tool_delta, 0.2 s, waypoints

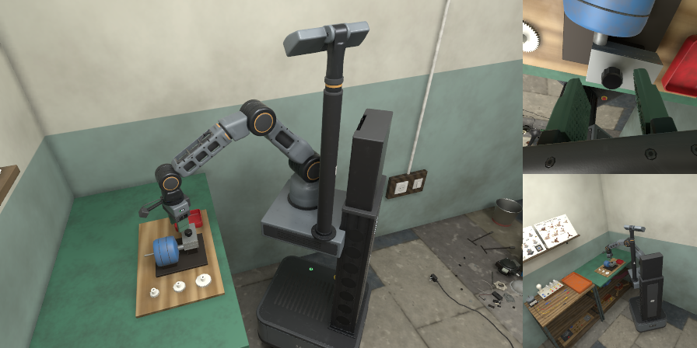R -323 763 845, -1 100 0, -65 0 76, 44. Base. Camera 931, -3 56 83, 100 6 0

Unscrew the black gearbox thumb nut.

R491499506500500503495 B500500500
